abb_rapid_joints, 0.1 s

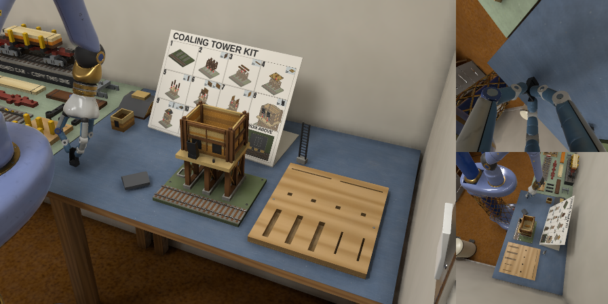R joints -4 46 -1 118 7 39 62, 353 30 40, -40 5 -92, 36 -91 -20, 12, tips 0 -18 146, 4 2 145, -17 11 146. Torso joints 572. Base. Camera -429 -750 733, 76 33 -56, 41 -91 1
MoveAbsJ [-3.7,46.4,-1.2,117.7,7.3,39.3,62.4], vmax, fine, tool0;
g_MoveTo 12.1;
Set_thumb [0.0,-17.7,146.1];
Set_index [3.8,2.4,145.3];
Set_middle [-16.7,10.9,146.4];
Set_torso [572.4];
Set_base [0.0,0.0,0.0];

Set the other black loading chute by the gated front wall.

MoveAbsJ [-3.8,45.9,-1.6,118.1,7.5,39.3,63.0], vmax, fine, tool0;
g_MoveTo 0.3;
Set_thumb [0.0,-9.5,142.3];
Set_index [-4.0,-1.7,140.3];
Set_middle [-6.2,3.2,141.4];
Set_base [0.2,0.0,0.0];
